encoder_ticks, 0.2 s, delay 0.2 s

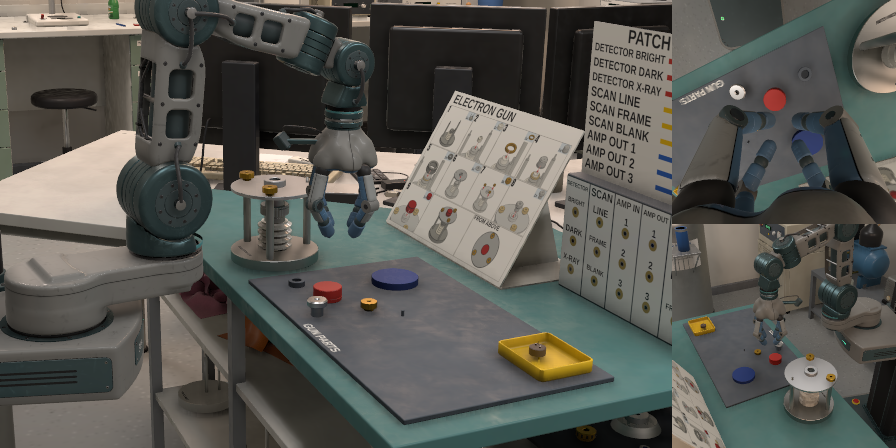R joints -21 1 -2 117 -1 65 -16, 495 169 131, -1 0 -100, 80 61 0, 38, tips 0 -28 157, 27 0 157, 0 28 158, -29 0 157. Torso joints 585. Base. Camera 217 -1446 625, 16 94 -29, 99 -16 2
1805,2056,2026,3378,2038,2792,1868,38,0,-28,157,27,0,157,0,28,158,-29,0,157,585,0,0,2048

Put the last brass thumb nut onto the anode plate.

1957,1975,2100,3409,2043,2686,1384,38,0,-29,157,28,0,157,0,29,157,-28,0,157,585,0,0,2048
